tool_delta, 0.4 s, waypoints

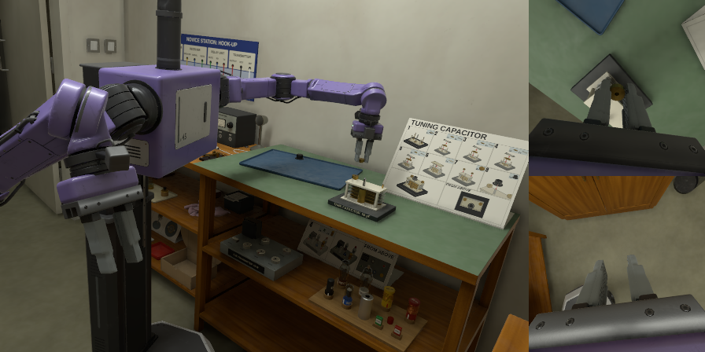R -173 310 498, 33 91 -26, -60 -1 -80, 31. L 366 364 1334, -1 100 1, 100 1 -3, 21. Base. Camera 511, 3 32 95, 100 -9 0

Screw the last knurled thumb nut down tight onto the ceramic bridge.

R500500500 L409549511499500489479 B500500500
